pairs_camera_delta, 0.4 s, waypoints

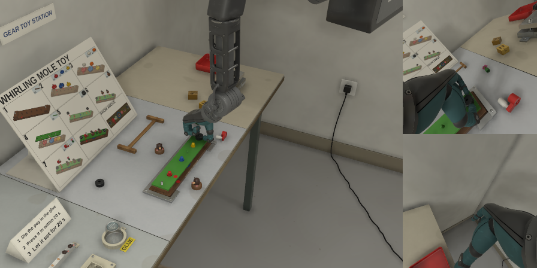R 88 -503 1798, -21 91 36, -14 -39 91, 72, tips 15 -12 123, 16 105 124, 6 44 75, -10 40 66. L -8 15 1393, 0 79 61, 79 38 -49, 15, tips 20 -25 107, 17 -68 107, 7 -43 70, -10 -40 62. Base. Camera 862, 1 -80 -59

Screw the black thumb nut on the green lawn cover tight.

R: position x=+0 y=+0 z=+0 grip=-1 thumb thumb_x=+0 thumb_y=+0 thumb_z=+0 index index_x=+0 index_y=+0 index_z=+0 middle middle_x=+0 middle_y=+0 middle_z=+0 ring ring_x=+0 ring_y=+0 ring_z=+0 | L: position x=+1 y=+0 z=-1 rotation rx=-0.1 ry=-24.0 rz=-18.7 grip=-4 thumb thumb_x=-2 thumb_y=-5 thumb_z=-2 index index_x=+1 index_y=+3 index_z=-1 middle middle_x=+0 middle_y=+0 middle_z=+4 ring ring_x=+0 ring_y=+0 ring_z=+4 | base forward=+0 left=+0 turn_left=+0.0
